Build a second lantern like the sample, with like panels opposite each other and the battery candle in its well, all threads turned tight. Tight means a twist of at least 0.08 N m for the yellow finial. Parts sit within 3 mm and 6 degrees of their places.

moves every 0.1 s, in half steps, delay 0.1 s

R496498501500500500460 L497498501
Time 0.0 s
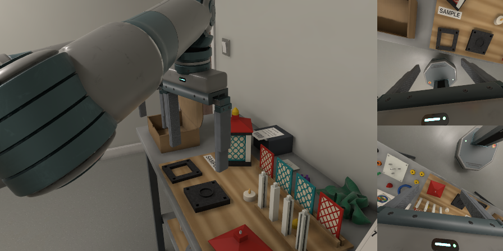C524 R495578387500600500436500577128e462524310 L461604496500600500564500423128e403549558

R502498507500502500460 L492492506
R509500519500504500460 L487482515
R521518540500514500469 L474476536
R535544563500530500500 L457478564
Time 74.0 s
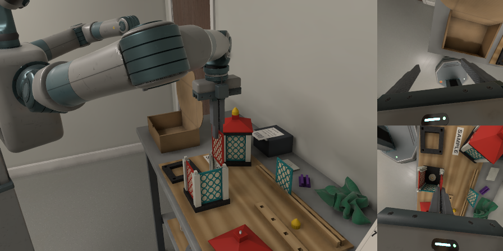C524 R511604461500600499594500533003e479526383 L431602592500600500564500423128e362547639

hold
R498512499
R496528499
R496554499
R496574499
R496588499
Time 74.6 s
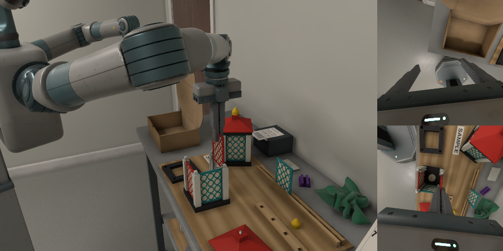C524 R511609461500600499594500533003e480528384 L431602592500600500564500423128e362547639

R496594501503500499500
R496590501
R496580501
R496562499
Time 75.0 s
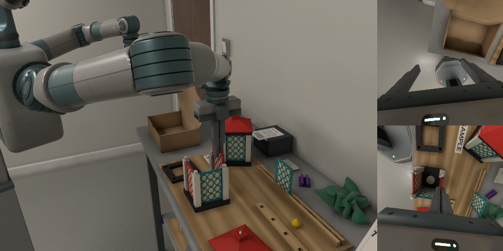C524 R511623461500600500594500533003e482532385 L431602592500600500564500423128e362547639

R496542499e512514510
R496524501e508510507
hold
hold
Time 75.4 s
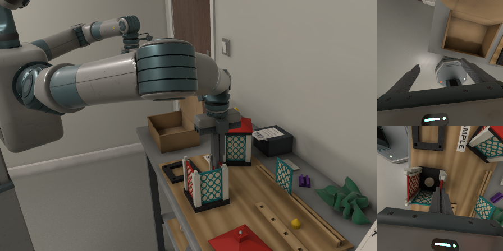C524 R511630461500600500594500533003e483534386 L431602592500600500564500423128e362547639

R498500499
hold
hold
R498498499
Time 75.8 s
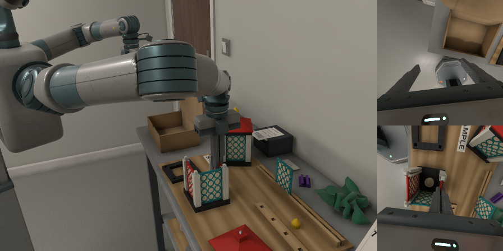C524 R511630461500600500594500533003e483534386 L431602592500600500564500423128e362548639

hold
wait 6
R498498499500500500521
hold
hold
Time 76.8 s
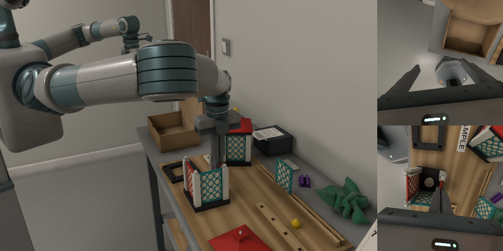C524 R511630461500600500594500533024e483534386 L431602592500600500564500423128e362548639

hold
R496496501
R496486501
R496470501
R502442501
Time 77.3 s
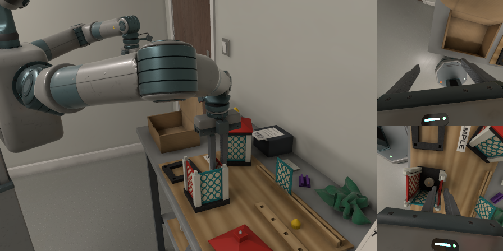C524 R511630461500600500594500533024e483534385 L431602592500600500564500423128e362547639

R513414500
R542410498
R578430497
R612464495
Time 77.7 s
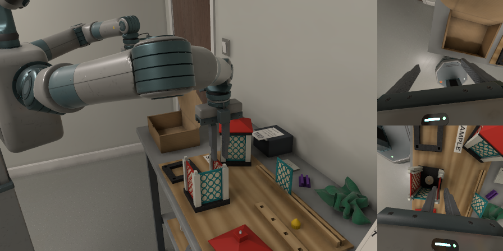C524 R514619461500600500594500533024e482529385 L431602592500600500564500423128e362547639

R633492495
R644510494
R646516495
R646520495
